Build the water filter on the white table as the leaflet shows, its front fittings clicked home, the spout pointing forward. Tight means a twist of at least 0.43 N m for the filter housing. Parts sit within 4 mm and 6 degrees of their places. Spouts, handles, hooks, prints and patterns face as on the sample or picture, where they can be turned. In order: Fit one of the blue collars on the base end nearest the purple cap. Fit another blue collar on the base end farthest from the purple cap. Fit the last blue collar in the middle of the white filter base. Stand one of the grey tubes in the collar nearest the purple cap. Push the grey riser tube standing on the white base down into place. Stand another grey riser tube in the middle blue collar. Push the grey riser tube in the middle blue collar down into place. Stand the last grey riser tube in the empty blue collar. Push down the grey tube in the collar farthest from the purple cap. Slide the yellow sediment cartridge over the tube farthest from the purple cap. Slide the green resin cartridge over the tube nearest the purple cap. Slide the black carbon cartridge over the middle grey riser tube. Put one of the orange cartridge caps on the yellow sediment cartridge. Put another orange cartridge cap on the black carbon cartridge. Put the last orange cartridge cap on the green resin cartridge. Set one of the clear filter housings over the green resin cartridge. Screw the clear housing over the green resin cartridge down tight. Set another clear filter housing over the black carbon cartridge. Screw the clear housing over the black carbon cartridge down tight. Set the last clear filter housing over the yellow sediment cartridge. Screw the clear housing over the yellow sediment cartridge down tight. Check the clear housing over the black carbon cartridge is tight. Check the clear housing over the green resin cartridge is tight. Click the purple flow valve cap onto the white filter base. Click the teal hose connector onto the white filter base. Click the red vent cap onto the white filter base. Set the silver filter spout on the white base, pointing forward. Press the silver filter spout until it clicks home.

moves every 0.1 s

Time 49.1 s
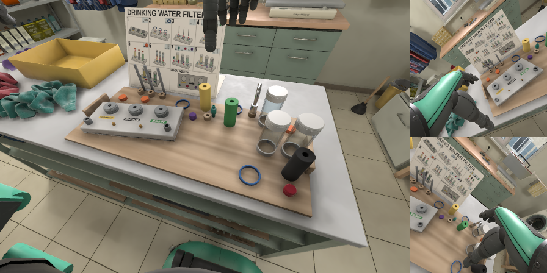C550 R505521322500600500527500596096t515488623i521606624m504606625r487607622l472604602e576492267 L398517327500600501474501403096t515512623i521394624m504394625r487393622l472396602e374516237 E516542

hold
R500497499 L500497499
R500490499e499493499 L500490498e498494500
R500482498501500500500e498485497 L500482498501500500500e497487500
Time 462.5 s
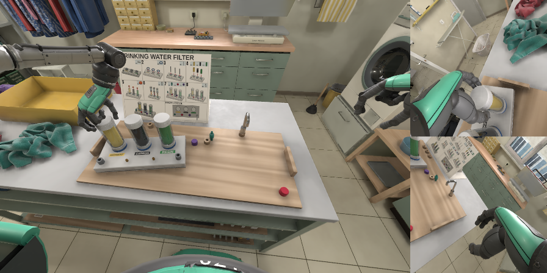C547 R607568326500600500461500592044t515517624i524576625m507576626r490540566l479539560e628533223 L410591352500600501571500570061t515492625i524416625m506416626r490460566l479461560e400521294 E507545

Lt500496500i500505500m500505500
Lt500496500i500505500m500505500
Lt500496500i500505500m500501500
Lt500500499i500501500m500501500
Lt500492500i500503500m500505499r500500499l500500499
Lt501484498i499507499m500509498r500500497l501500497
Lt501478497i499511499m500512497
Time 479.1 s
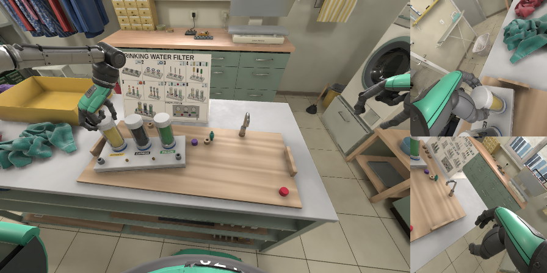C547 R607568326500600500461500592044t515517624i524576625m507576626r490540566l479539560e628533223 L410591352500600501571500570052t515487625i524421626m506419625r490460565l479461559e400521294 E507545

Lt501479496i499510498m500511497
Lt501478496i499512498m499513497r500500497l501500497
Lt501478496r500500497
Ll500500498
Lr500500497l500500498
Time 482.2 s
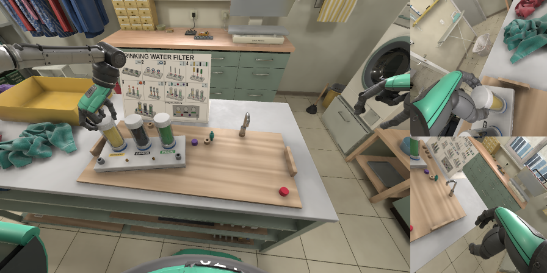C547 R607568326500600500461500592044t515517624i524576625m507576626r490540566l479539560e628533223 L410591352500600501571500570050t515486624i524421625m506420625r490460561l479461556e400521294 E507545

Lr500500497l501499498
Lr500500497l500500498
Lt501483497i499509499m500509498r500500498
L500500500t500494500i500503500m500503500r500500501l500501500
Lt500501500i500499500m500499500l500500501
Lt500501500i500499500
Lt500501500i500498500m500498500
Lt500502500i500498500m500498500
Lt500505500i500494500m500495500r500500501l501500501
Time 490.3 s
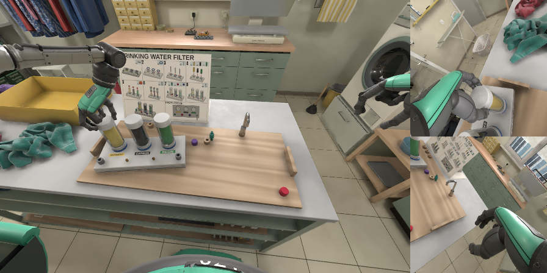C547 R607568326500600500461500592044t515517624i524576625m507576626r490540566l479539560e628533223 L410591352500600501571500570050t515486624i524421625m506420625r490460560l479460554e400521294 E507545

Lt501483497i499509499m500509498r500500498l500500499
Lt500494500i500503500m500503500r500500501
L500500500t500501500i500499500m500499500l501500501
Lt500501500i500499500m500499500
Lt500502500i500498500m500498500r500500501
Lt500502500i500498500m500498500
Lt500505500i500494500m500495500r500500501l500500501
Li499495500r500500502l500500502
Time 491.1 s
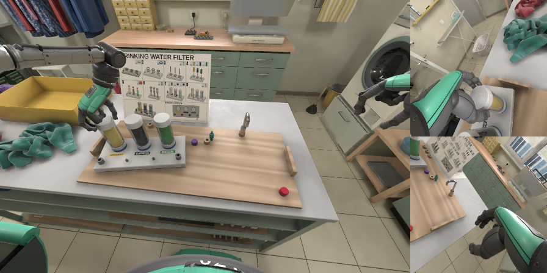C547 R607568326500600500461500592044t515517624i524576625m507576626r490540566l479539560e628533223 L410591352500600501571500570061t515491625i525415626m506415625r490461561l479460555e400521294 E507545

Lt500503500m500497500l500500504
Lr500500502
Lr500500502
hold
Lt500497500i500502500m500503500r500499502l500501501
Lt500495500i500505500m500505500
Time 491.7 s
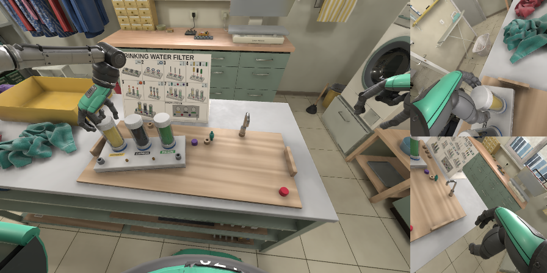C547 R607568326500600500461500592044t515517624i524576625m507576626r490540566l479539560e628533223 L410591352500600501571500570064t515492625i524414625m506414625r491460565l479461559e400521294 E507545

hold
Lt500496500i500505500m500505500
Lt500496500i500505500m500505500
Li500505500m500501500
Li500501500m500502500
Lt501488499i499505500m500506499r499500498l500499498
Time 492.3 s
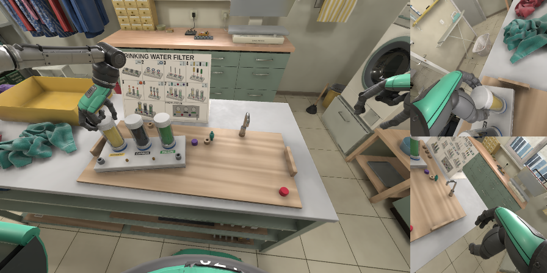C547 R607568326500600500461500592044t515517624i524576625m507576626r490540566l479539560e628533223 L410591352500600501571500570053t515488625i524420626m506419626r491460566l479461560e400521294 E507545

Lt501480497i499509499m500510498r500500497l501500497
Lt501479496i499510498m500511497
Lt501478496i499512498m500513497r500500497l501499497
Lt501478496i499512498r500500497l501500497
hold
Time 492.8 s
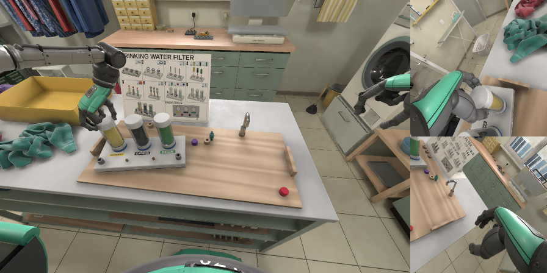C547 R607568326500600500461500592044t515517624i524576625m507576626r490540566l479539560e628533223 L410591352500600501571500570050t515486624i524421625m506420625r490460561l479460555e400521294 E507545

Lr500500497l500500498
hold
Lt501483498i499509499m500509498l500500499
Lt500494500i500503500m500503500r500500501
Lt500501500i500499500m500499500l501500501
Lt500501500i500499500m500499500
Lt500501500i500498500m500498500
Lt500502500i500498500m500498500
Lt500506500i500494500m500495500r500500501l500500501
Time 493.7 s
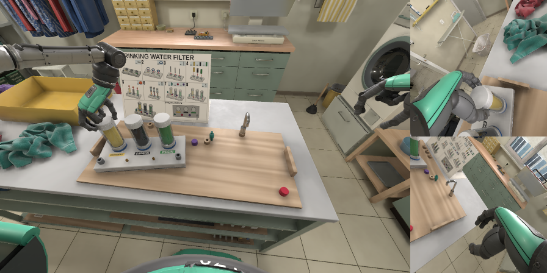C547 R607568326500600500461500592044t515517624i524576625m507576626r490540566l479539560e628533223 L410591352500600501571499570056t515488625i524418625m506418626r491460560l480460554e400521294 E507545

Lt500505500i500496500r500500502l500501502
Lt500503500
Lr499500502l500500502
Lr499500502l500500502
hold
Lt500498500i499503500m500503500r500500503l500500503
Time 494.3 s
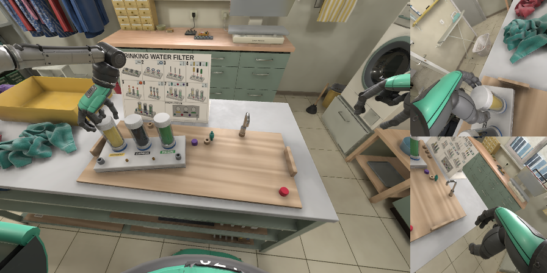C547 R607568326500600500461500592044t515517624i524576625m507576626r490540566l479539560e628533223 L410591352500600501571500570064t515493625i524414625m506413626r490460564l479461558e400521294 E507545

Lt500496500i499505500m500505500
Lt500496500i500505500
Lt500496500i500505500m501505500
Lt500496500i500505500m501505500
Lt500496500i500501500m500501500
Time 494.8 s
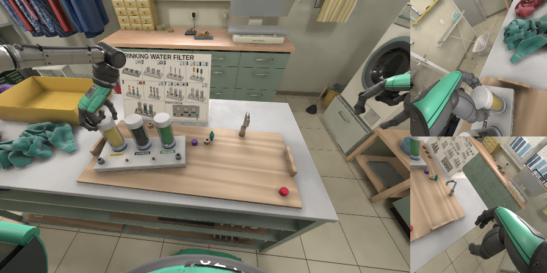C547 R607568326500600500461500592044t515517624i524576625m507576626r490540566l479539560e628533223 L410591352500600501571500570054t515488625i524420625m507419626r490460566l479461560e400521294 E507545

Lt500499500m500501500
Lt500491499i500504499m500505498r500500499l500500499
Lt501483498i499509499m500509498r500500497l501500497
Lt501479497i499512499m500512497
Lr500500497
Lt501478496i499513498m500513497r500500497l501500497
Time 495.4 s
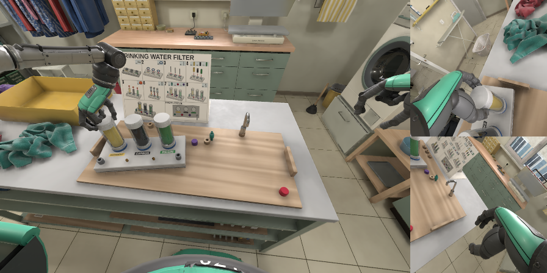C547 R607568326500600500461500592044t515517624i524576625m507576626r490540566l479539560e628533223 L410591352500600501571500570051t515486624i524421625m506420625r490460563l479461557e400521294 E507545

Li499512498
Lr500500497
Lr500500497l500500498
Lt501483498i499509499m500509498r500500498
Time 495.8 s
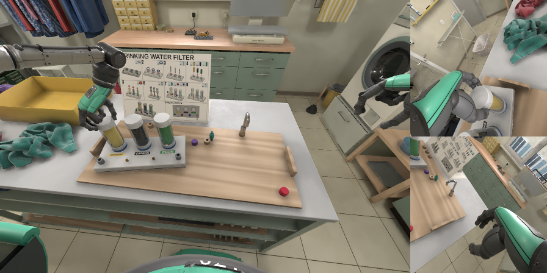C547 R607568326500600500461500592044t515517624i524576625m507576626r490540566l479539560e628533223 L410591352500600501571500570050t515486624i524421625m506421625r490460559l479461554e400521294 E507545

Lt500494500i500503500m500503500r500500501l501500500
Lt500501500i500499500m500499500l500500501
Lt500501500i500499500m500499500
Lt500502500i500498500m500498500l500500501
Lt500502500i500498500m500498500
Lt500505500i500494500m500495500r500500501
Lr500500502l500500502
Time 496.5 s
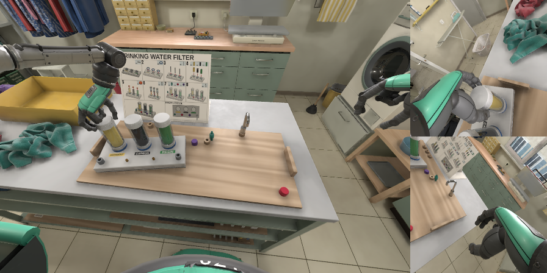C547 R607568326500600500461500592044t515517624i524576625m507576626r490540566l479539560e628533223 L410591352500600501571500570061t515491625i525416626m506415626r491461561l479461555e400521294 E507545

Lt500503500i499497500l500500503
Lr500500502
Lr500500502
Ll500500502
Lt500498500i500502500m500503500r499499503
Lt500496500i500505500m500505500
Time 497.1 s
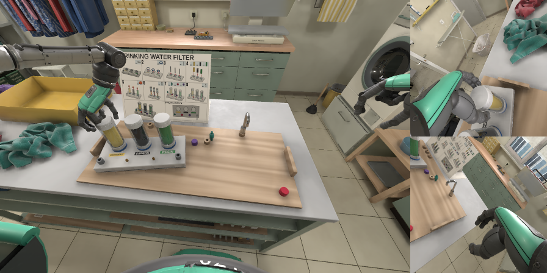C547 R607568326500600500461500592044t515517624i524576625m507576626r490540566l479539560e628533223 L410591352500600501571500570064t515493625i524414625m506414626r490460565l479461559e400521294 E507545

Lt500496500m500505500
Lt500496500i500505500m500505500
Lt500496500i500505500m500505500
Lt500496500i500505500m500501500
Lt500500499i500501500m500501500
Lt500492499i500503499m500505498r500500499l501500499
Lt501484498i499507499m500509498r500500497l501500497
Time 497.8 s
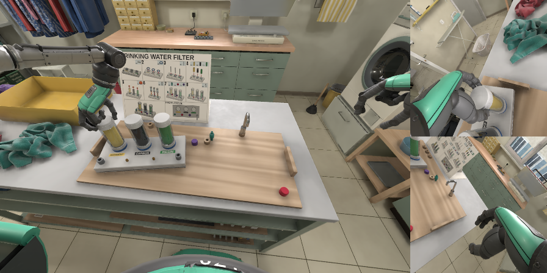C547 R607568326500600500461500592044t515517624i524576625m507576626r490540566l479539560e628533223 L410591352500600501571500570053t515488624i524420625m506419626r490460566l479461559e400521294 E507545

Lt501478497i499511499m500511497
Lr500500497
Lt501478496i499512498m500513497r500500497l501500497
hold
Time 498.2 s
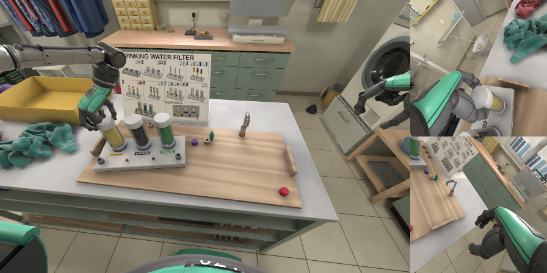C547 R607568326500600500461500592044t515517624i524576625m507576626r490540566l479539560e628533223 L410591352500600501571500570051t515486624i524421625m506420625r490460562l479461556e400521294 E507545

Lr500500497
Lr500499497l500500498
Lt501484498i499509499m500509498r500500498
Lt500494500i500503500m500503500r500500501l501500500
Lt500501500i500499500m500499500l500500501
Lt500501500i500499500m500499500
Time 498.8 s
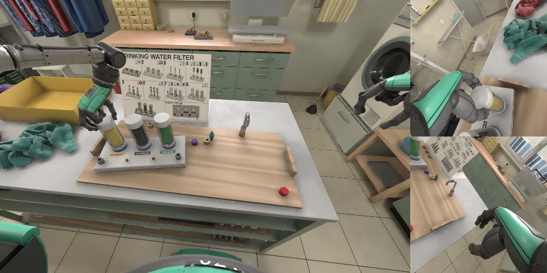C547 R607568326500600500461500592044t515517624i524576625m507576626r490540566l479539560e628533223 L410591352500600501571499570054t515488624i524419625m506419625r490460561l479461554e400521294 E507545

Lt500502500i500498500m500498500l500500501
Lt500502500i500498500m500498500
Lt500505500i500495500m500495500r500500501l501500501
Lr500500502l500500502
Lt500503500i499497500m500497500r500499503l500500503
Lr500499503
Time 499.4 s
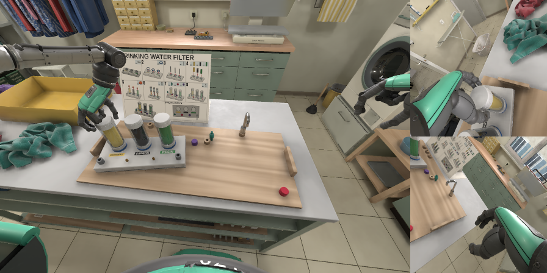C547 R607568326500600500461500592044t515517624i524576625m507576626r490540566l479539560e628533223 L410591352500600501571500570064t515493624i524414625m506414625r490460563l479461557e400521294 E507545

Lr500500502
Lr500500502l500500502
Lt500497500i500503500m500503500
Lt500495500i500505500m500505500
Lt500495500i500505500m500505500
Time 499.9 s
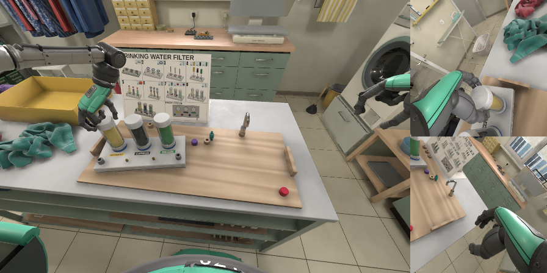C547 R607568326500600500461500592044t515517624i524576625m507576626r490540566l479539560e628533223 L410591352500600501571500570058t515490624i523418625m506417625r490459566l478461559e400521294 E507545

Lt500495500i500505500m500505500
Lt500496500i500505500m500505500
Lt500501500i501500500m500501500
Lt500493500i500503500m500503499
Lt501484498i499507499m500507498r500500497l501500497
Lt501477497i499511499m500510498
Lm500510498
